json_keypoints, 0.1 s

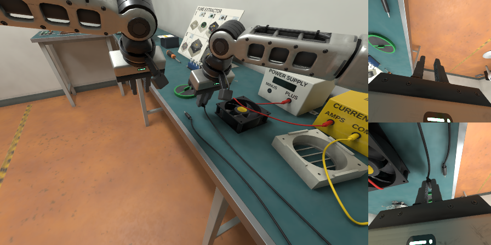R 562 -5 53, 32 19 -93, -51 86 0, 10. L 515 172 114, 43 26 -87, -52 85 0, 24. Base. Head 6 39. Camera 125 9 319, 77 8 -63, 10 -99 0
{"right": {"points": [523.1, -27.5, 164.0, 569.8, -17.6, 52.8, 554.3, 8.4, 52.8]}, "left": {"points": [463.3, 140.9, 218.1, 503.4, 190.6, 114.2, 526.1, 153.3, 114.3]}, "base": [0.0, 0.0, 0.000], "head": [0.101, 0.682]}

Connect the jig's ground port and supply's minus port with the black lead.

{"right": {"points": [514.5, -55.3, 203.4, 558.5, -44.2, 91.8, 549.5, -26.3, 91.8]}, "left": {"points": [473.2, 95.1, 210.6, 512.0, 145.1, 106.3, 535.0, 108.0, 106.2]}}
